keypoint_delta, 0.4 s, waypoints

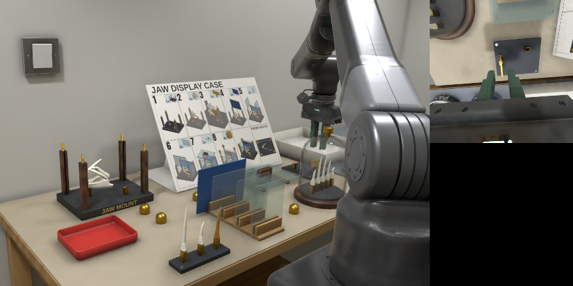R 319 336 1209, 0 100 0, -65 0 76, 22. Base. Camera 436, 1 27 96, 100 -4 0

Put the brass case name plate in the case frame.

R499548499501500501501500501 B500500500
